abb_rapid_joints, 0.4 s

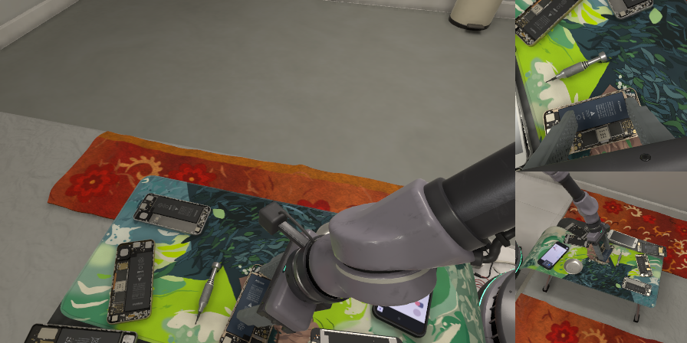R joints -62 100 42 -47 21 -120, 389 553 454, 37 25 -89, 56 -83 0, 66. Torso joints 11. Camera 232 648 941, 57 -34 -75, -51 -86 0
MoveAbsJ [-61.7,100.3,42.0,-46.8,21.0,-119.8], vmax, fine, tool0;
g_MoveTo 66.2;
Set_torso [11.1];

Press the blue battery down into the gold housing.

MoveAbsJ [-61.5,105.1,30.6,-34.8,26.2,-137.2], vmax, fine, tool0;
g_MoveTo 104.4;
